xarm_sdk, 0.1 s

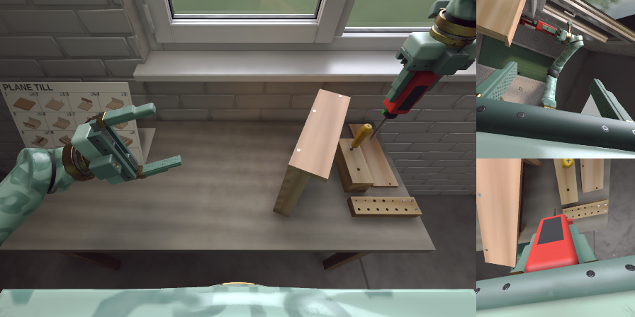R 489 -357 395, -1 0 -100, 2 -100 0, 42. L 360 133 405, 25 -96 12, 14 16 98, 110. Base. Head 0 55. Camera 109 -1 703, 57 0 -82, 0 -100 0
right.set_servo_cartesian([489.1, -357.5, 395.3, -179.7, 0.3, 1.1])
right.set_gripper_position(323)
left.set_servo_cartesian([359.8, 132.9, 405.0, 83.0, 10.3, 13.5])
left.set_gripper_position(850)
base.move(0.0, 0.0, 0.0)
head.move(0.0, 55.0)

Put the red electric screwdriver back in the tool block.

right.set_servo_cartesian([499.4, -389.5, 340.8, -179.8, -0.2, 0.8])
right.set_gripper_position(243)
left.set_servo_cartesian([359.6, 133.3, 404.7, 82.9, 10.3, 13.4])
base.move(0.0, -0.1, 0.0)
head.move(-0.1, 55.0)
